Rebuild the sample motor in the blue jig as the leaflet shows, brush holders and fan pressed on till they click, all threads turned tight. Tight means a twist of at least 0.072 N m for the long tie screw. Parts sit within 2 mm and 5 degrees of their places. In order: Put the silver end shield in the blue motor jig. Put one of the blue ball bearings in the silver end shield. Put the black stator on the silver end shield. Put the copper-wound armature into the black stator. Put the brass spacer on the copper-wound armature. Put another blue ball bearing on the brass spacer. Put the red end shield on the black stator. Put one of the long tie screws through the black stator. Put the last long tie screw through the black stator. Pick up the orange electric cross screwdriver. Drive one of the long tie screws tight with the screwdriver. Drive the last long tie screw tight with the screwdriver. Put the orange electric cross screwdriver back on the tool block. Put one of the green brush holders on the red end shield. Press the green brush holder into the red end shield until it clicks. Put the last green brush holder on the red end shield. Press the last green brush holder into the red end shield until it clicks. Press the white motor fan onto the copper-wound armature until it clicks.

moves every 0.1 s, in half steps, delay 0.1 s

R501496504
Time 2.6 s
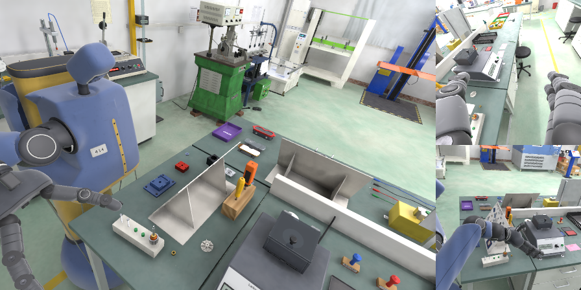C534 R448609313583549472458520411153t500408677i515590678m485590678e279597308

R499494504
R499486504e500510492
R499476502e500500492
R501466503e501488490
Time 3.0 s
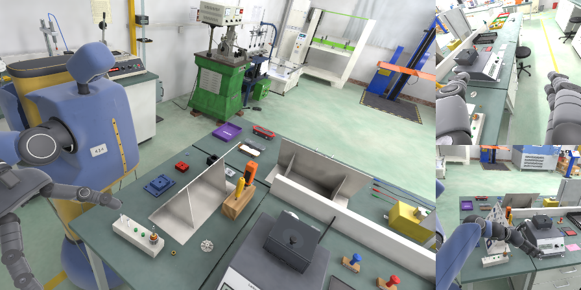C534 R448606313583549472458520412153t500408677i515590678m485590678e279595308

R501458504e500480492
R499448504e499472496
R499442504e499468497
R499448504e499472496
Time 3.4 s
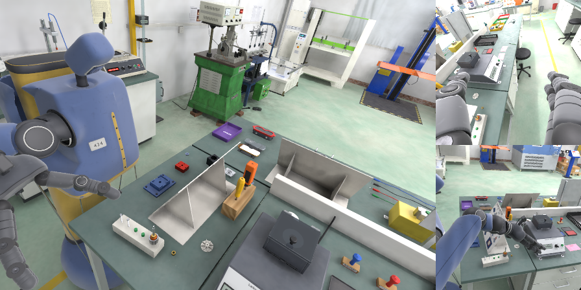C534 R448596313583549472458520412153t500408677i515590678m485590678e279585309

R499454504e500478492
R499456502e501480490
R501450503e500474492
R501452504e500476492
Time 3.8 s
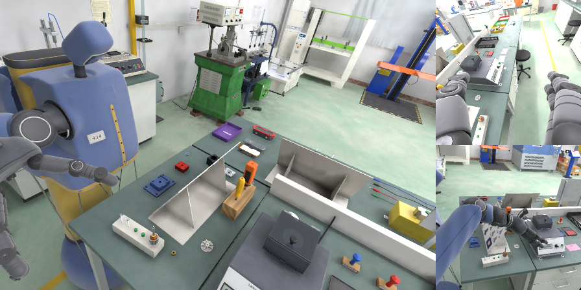C534 R448588312583549472458520412153t500408677i515590678m485590678e279578309

R498454506e500478492
R499452504e499478491
R499454504e500478492
R501458504e501482490
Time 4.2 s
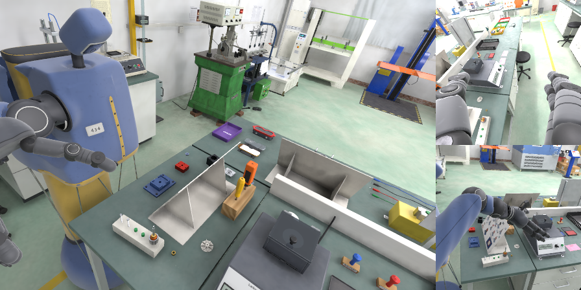C534 R448578313583549472458520412153t500408677i515590678m485590678e279567309

R501456504e500480492
R499456502e499480491
R499452504e499478491
R499452504e501480490
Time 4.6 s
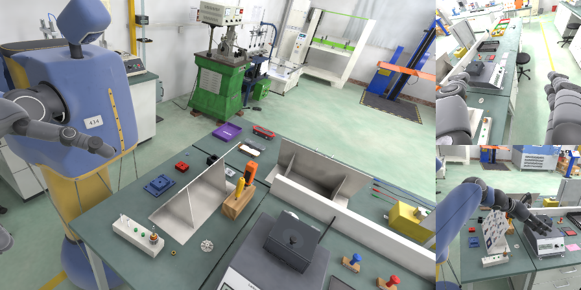C534 R448569313583549472458520411153t500408677i515590678m485590678e279558309

R499454504e500478492
R501456504e499480491
R501456504e500480492
R499458504e500482492
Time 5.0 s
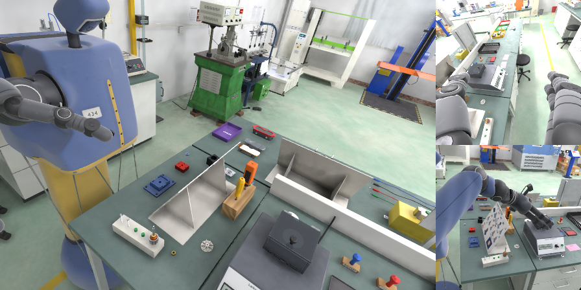C534 R448560313583549472458520412153t500408677i515590678m485590678e279549309

R499456504e499482491
R499458504e500486487
R501468504e503492484
R501480504e502502486
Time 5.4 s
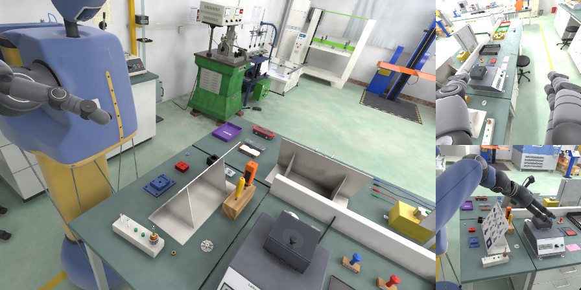C534 R448553313583549472458520411153t500408677i515590678m485590678e279542308

hold
R499494504
R499494504
hold
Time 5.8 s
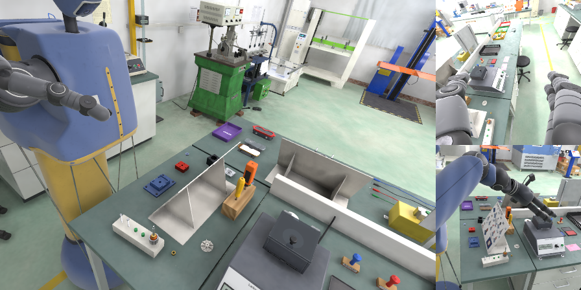C534 R448552312583549472458520412153t500408677i515590678m485590678e279541308

hold
hold
B497504499
B493511498
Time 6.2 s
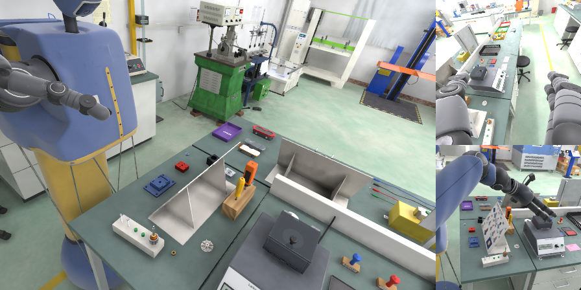C534 R448552312583549472458521412153t500408677i515590678m485590678e279540309

B488518497
B482526495
B477533494
B473540493
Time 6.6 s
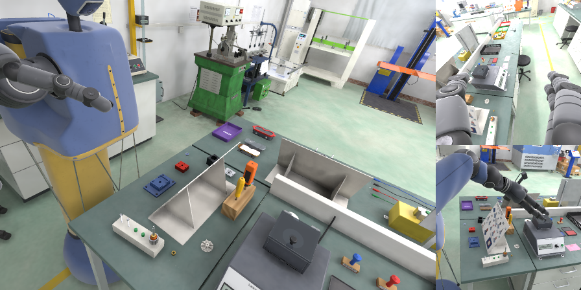C534 R445552325582549471457520412153t500408677i515590678m485590678e275540323

B470545492
B466551490
B463554489
B461557489
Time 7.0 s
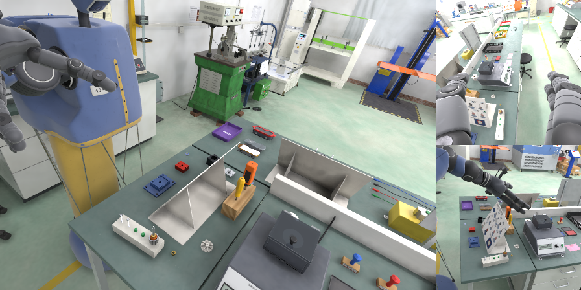C534 R438552347581549469455521413153t500408677i515590678m485590678e269540350

B461559489
B460560489
B460560489
B461558489
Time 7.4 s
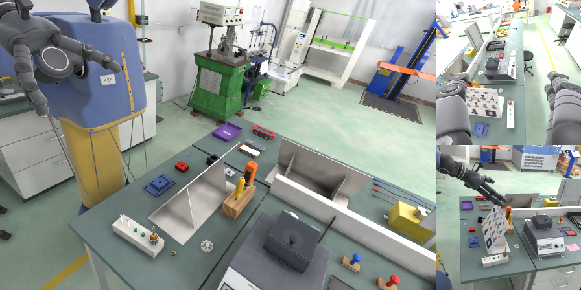C534 R432552372581549467452520415153t500408677i515590678m485590678e264540375

B462556490
B465552490
B468547491
B472542492
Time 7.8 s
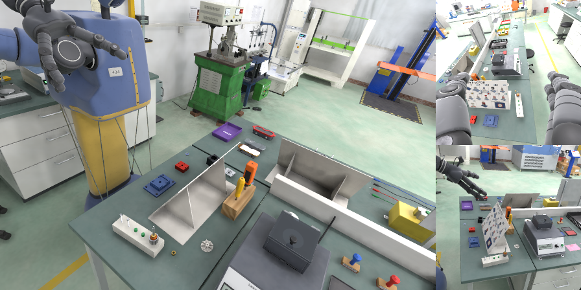C534 R426552400579549464449520416153t500408677i515590678m485590678e257541412

B476536494
B480529495
B485522496
B491514497
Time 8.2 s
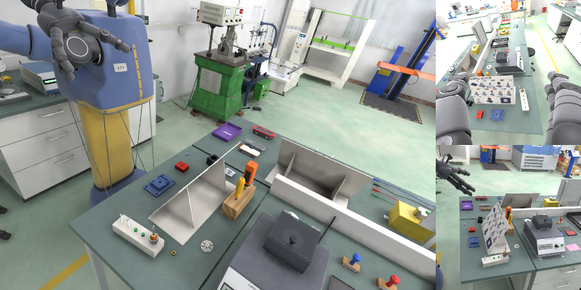C534 R424552413579549463448520417153t500408677i515590678m485590678e255541426

hold
hold
hold
hold
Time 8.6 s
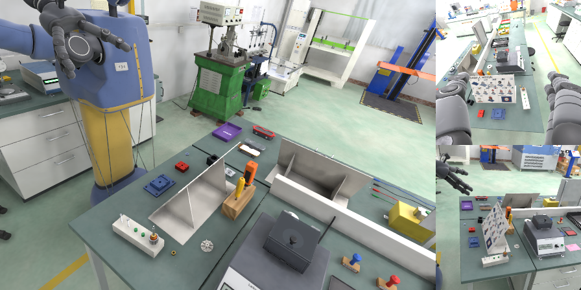C534 R423552415579549463448521417153t500408677i515590678m485590678e255541431

hold
R500496508
R499500502
R499502497503502499500
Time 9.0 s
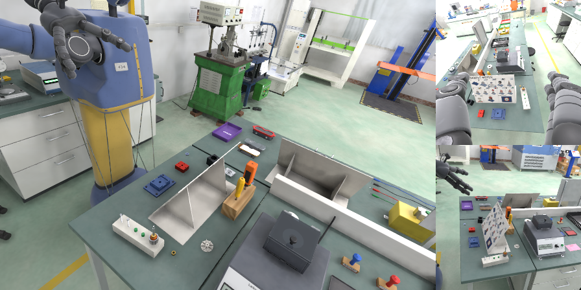C534 R423552415579549462448520417153t500408677i515590678m485590678e255541431

R499504496505502497500
R499504496e498536487
R499504496503500499500e497534489
R499504496504502499500e496536486
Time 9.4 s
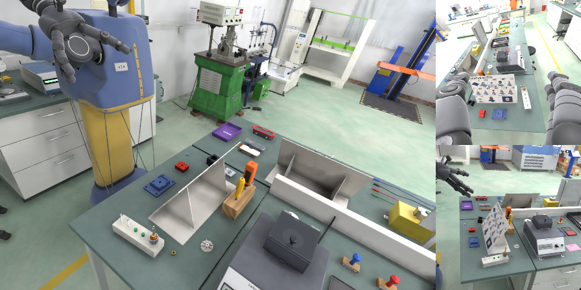C534 R423554413579549463447523418153t500408677i515590678m485590678e254544430

R499508496507502498500e499544483
R500510492507502498500e499546483
R500512492505502497500e501546484
R502514492507502498500e502550480
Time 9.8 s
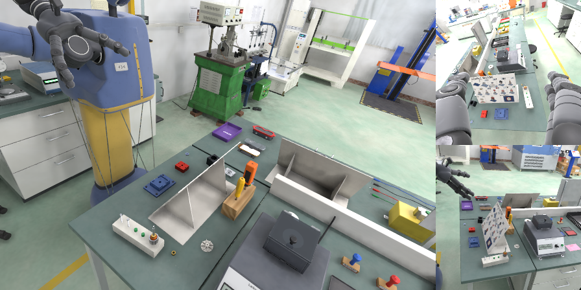C534 R423556411579550465447528420153t500408677i515590678m485590678e254548429

R504514493508502496500e504550480
R507516492508500496500e503552482
R507518492509500499500e507552479
R509520492509500499500e508550480
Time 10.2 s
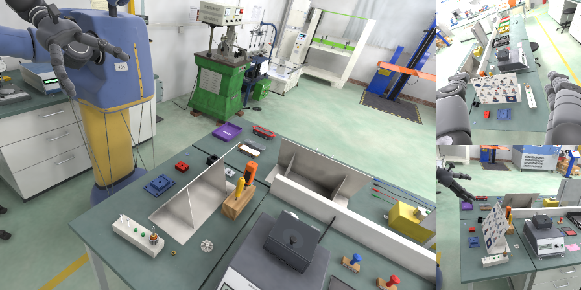C534 R424561409580550468448534422153t500408677i515590678m485590678e256556425

R511520493509502497500e510550480
R514522494509502497500e511552478
R516522495509500497500e517548480
R520522496511500499500e515540479
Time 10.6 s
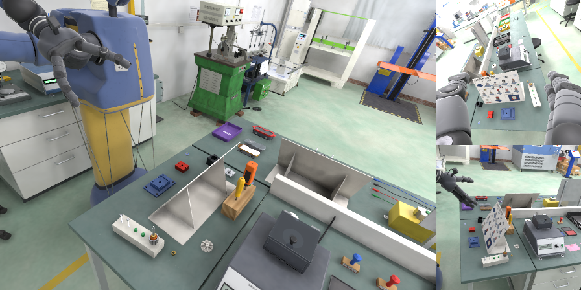C534 R426567406581550471448541425153t500408677i515590678m485590678e259566420

R523524499511500499500e516534482
R527526502511498499500e511530487
R528526505511498499500e512526487
R530526505511498499500e512520489
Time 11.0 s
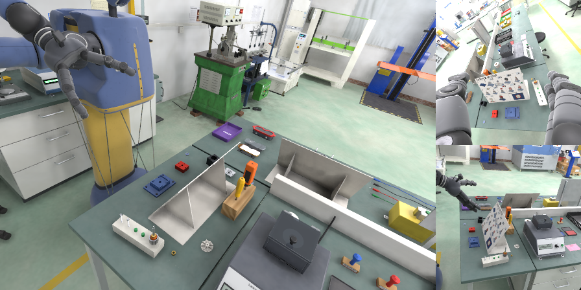C534 R430573405582552476449547428153t500408677i515590678m485590678e263574415

R534528506511498499500e512516489
R535530509510496501500
R536528511510496501500
R542530513510496501500e521516488
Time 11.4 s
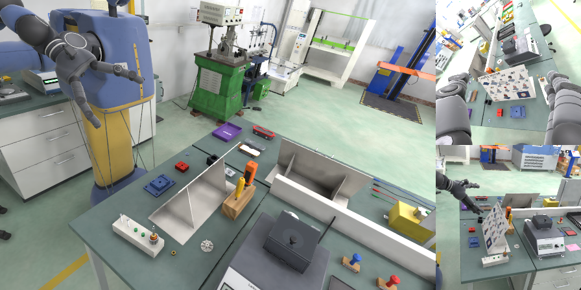C534 R438580406583553483451553431153t500408677i515590678m485590678e273583409

R545528516508496500500
R546526521508494500500
R545530523510494503500
R547528525507494504500
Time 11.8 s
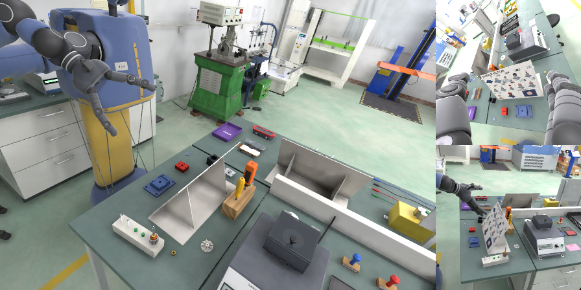C534 R448587410583555490454558433153t500408677i515590678m485590678e284591403

R550528528507494504500e533494483
R551524531507492504500e516462490
R554524534507492504500e525458487
R565530541506490506500e546474481
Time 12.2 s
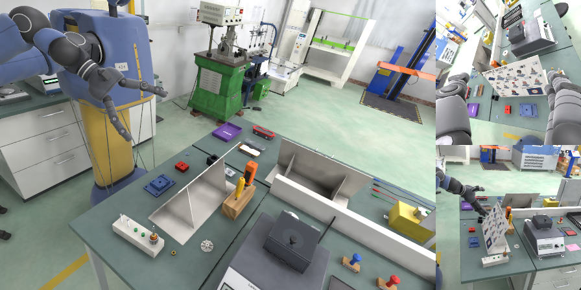C534 R456592414582557495455559433153t500408677i515590678m485590678e292590399

R570536545506490508500e560484477
R566530544504490508500e562484477
R553524540502492507500e553490483
R542518538500492506500
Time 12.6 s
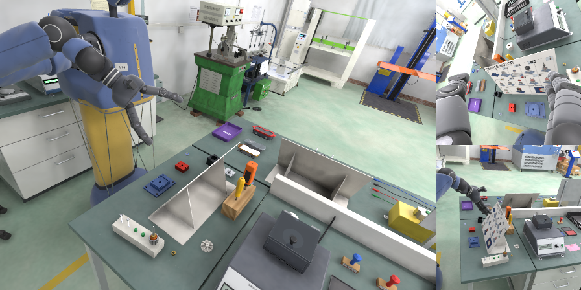C534 R470599422578562503456559432153t500408677i515590678m485590678e307587394

R544518541500492508500e551482485
R544522539499494510500e552470487
R545518537497494510500e554466490
R545516537497492510500e555472490
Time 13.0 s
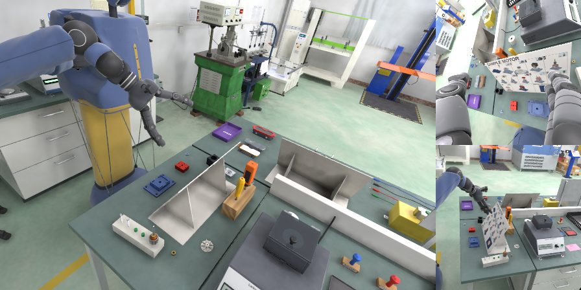C534 R478603429575566506456556430153t500408677i515590678m485590678e316584392

R537518535495494509500e550470495
R533516534495494509500e549466497
R530516530495496511500e549466497
R531512529493496510500e547456498
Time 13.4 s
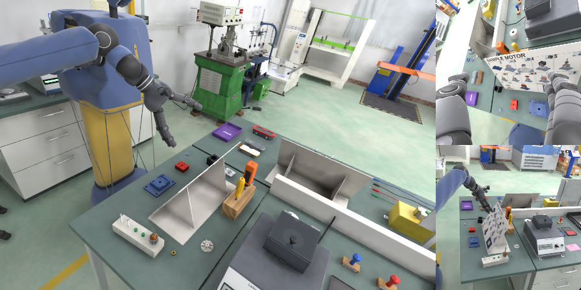C534 R486608436569572507456550426153t500408677i515590678m485590678e332574390

R528516525491496510500e546458502
R524514522491496510500e543460503
R521514519493496510500e542460505
R521512515491498510500e540456506
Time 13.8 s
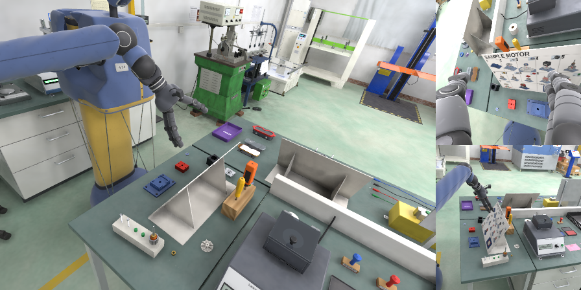C534 R492612440563577505455542422153t500408677i515590678m485590678e342565391

R517510512489498509500e539450510
R515510511489500509500e537456509
R512506508489500509500e534456511
R511506504489500509500e532454512
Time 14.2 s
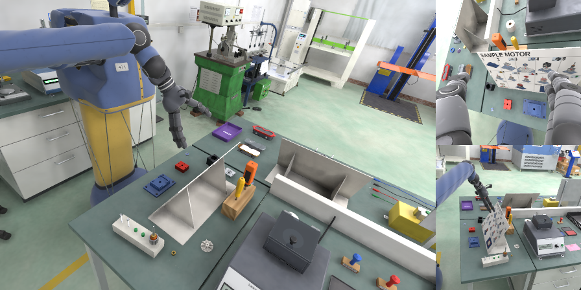C534 R495615441558581499453533418153t500408677i515590678m485590678e351554393

R508506500489500509500e527450515
R507504498489502509500e525454514
R506502495489502509500e525458514
R504500493489502507500e522460515
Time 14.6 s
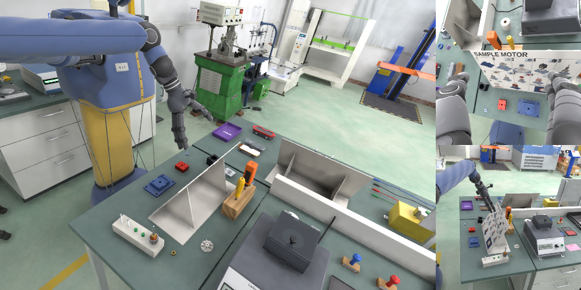C534 R497617440553585493450524416153t500408677i515590678m485590678e357544396

R502500492489502507500e518458516
R500498492489502507500e518462516
R500496492489502507500e519468514
R501496490490502505500e514468515
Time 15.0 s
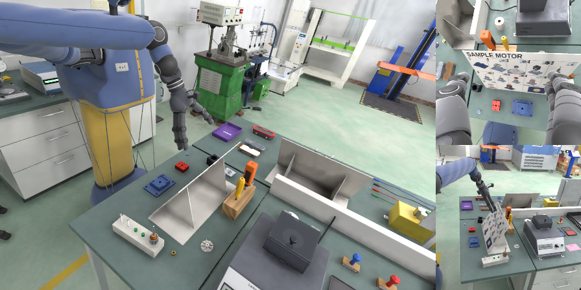C534 R497617438549586487449516416153t500408677i515590678m485590678e360537399

R500496487490502505500e512468514
R499494489490502505500e510470514
R497494489490502505500e510474514
R497494489492502504500e508476513
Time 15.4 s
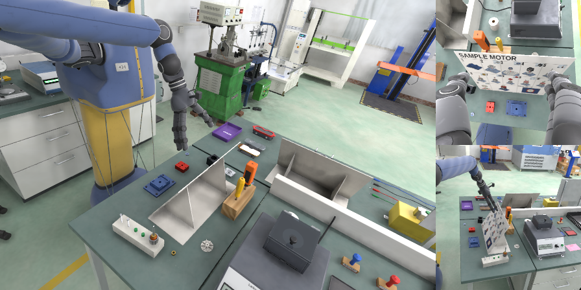C534 R497617434545587480447508416153t500408677i515590678m485590678e364528403

R499494491492502504500e507478511
R497494491493504502500e505482510
R498494493495502503500e504486508
R497494495495502503500e505488506
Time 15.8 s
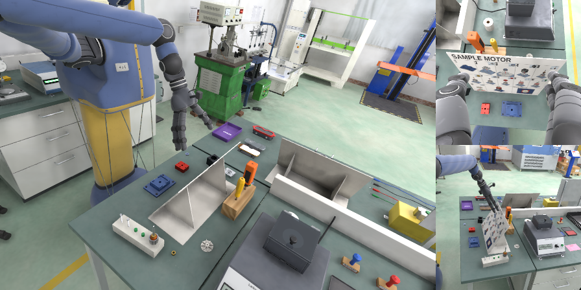C534 R497616431543587475445503416153t500408677i515590678m485590678e365523406

R499494496e505490506
R499496497496502501500
R499494497
R497494501497500501500
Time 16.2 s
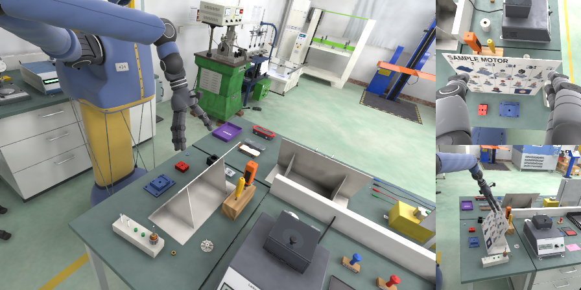C534 R497616430542586473445501417153t500408677i515590678m485590678e366520407

hold
hold
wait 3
R500496506
R500494508
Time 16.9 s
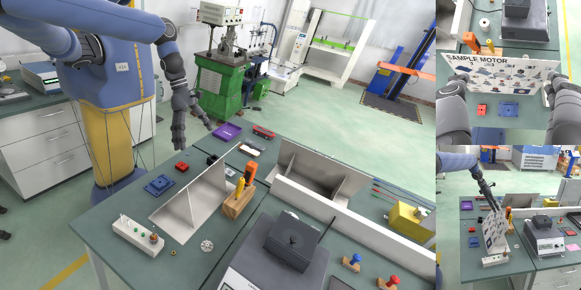C534 R497616430542587472445500417153t500408677i515590678m485590678e366520407

hold
hold
hold
R511502524503500499500t500506500i500494500m500494500
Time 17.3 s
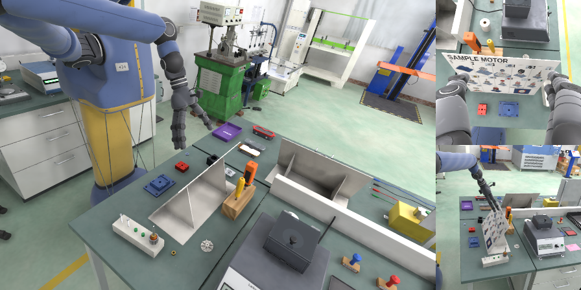C534 R497615430542587472445500417153t500408677i515590678m485590678e366520407

R526510550504500499500t500512500i500488500m500488500
R541528578505502497500t500511500i500489500m500489500e565502514
R551546591507502498500t500509499i500490499m500490499e581508517
R554556601509500497500t500507500i500489500m500489500e587518517
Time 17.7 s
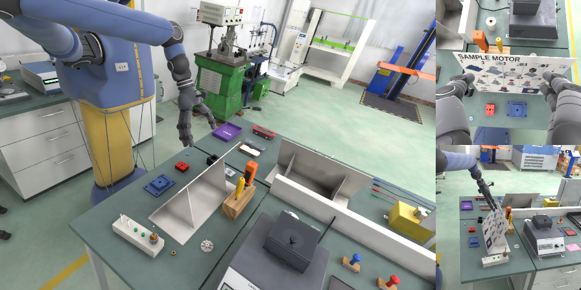C534 R504621444542587475444504417133t500421677i515577678m485577678e380519411

R554562601509500497500t500506500i500489500m500489500
R552566600508500494500t500506500i500488500m500488500
R552568600510500495500t500507500i500489500m500489500
R551570598510500495500t500507500i500489500m500489500e591542524
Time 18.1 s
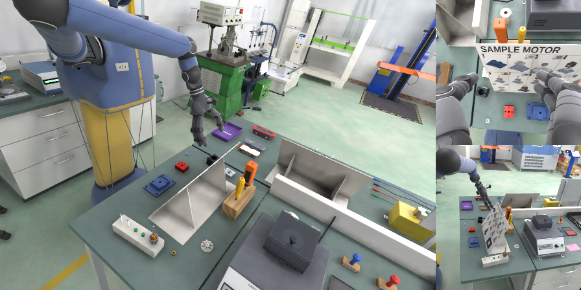C534 R516635465545587481444511418111t500429677i515563678m485562678e400525416

R552572596509500497500t500508500i500488500m500488500e592544529
R552574596509500497500t500508500i500489500m500489500e590552528
R548578593510500495500t500509500i500495500m500495500e584560526
R547582590510500495500t500509500i500496500m500496500
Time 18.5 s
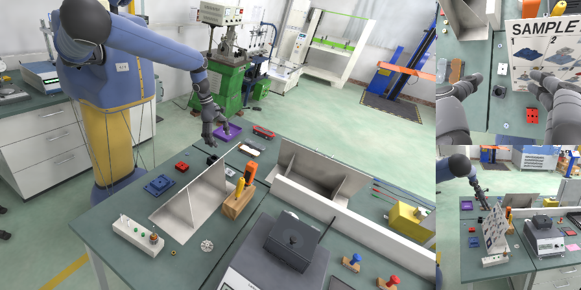C534 R527652485546588486443517419089t500439677i515550678m485550678e420534423

R546586588510500495500t500510500
R544590581508500494500t500498500i500499500m500499500
R539594571508502494500t500505499i500493499m500493499
R528590553508500496500t500503500i500499500m500499500e546578514
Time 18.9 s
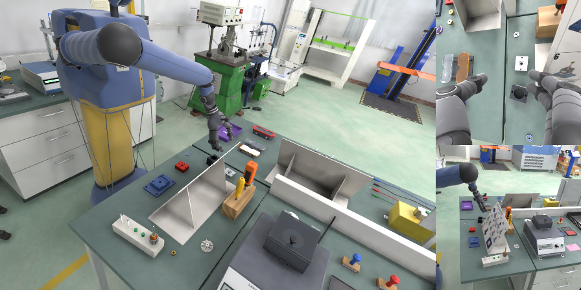C534 R537671502548587492443524421081t500444677i515548678m485548678e437550430

R516576534508500496500e529566507
R507544517t500503500i500499500m500499500
Ri500501500m500501500
hold
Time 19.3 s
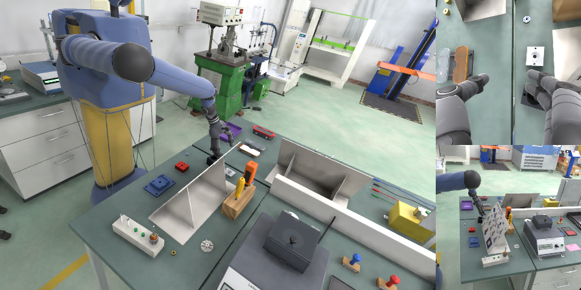C534 R539682506550587494443527422074t500450677i515546678m485546678e441558432

hold
hold
hold
R500500500
hold
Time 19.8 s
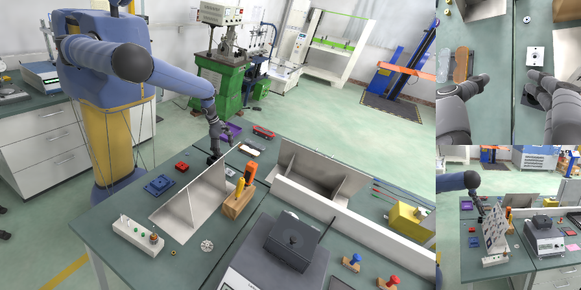C534 R539682506550587495444527422075t500450677i515547678m485547678e441558431

R500498500
hold
hold
hold
R514504490500500513500t500502500i500498500m500498500
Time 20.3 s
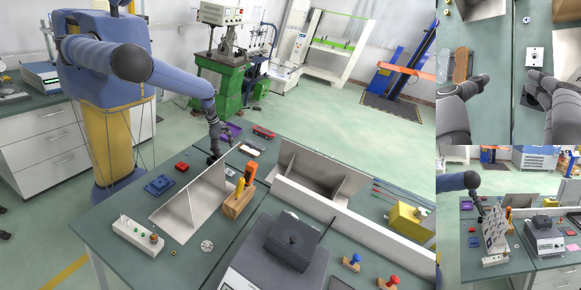C534 R539682506550587495444527422075t500450677i515547678m485547678e441558431

R529512475503500524500t500510499i500492499m500492499
R540514466502500532500t500503500i500498500m500498500
R542516465504500535500t500511498i500491499m500491499
R542514465504500535500t500498500i500502500m500502500
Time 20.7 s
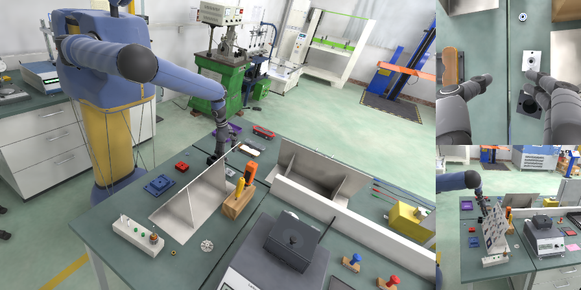C534 R546686499531595497439517422063t500457676i515542678m485542678e446559436

R540514464504500535500
R540514464502500532500t500495501i500504501m500504501
R539516464503500530500
R518518462501500523500
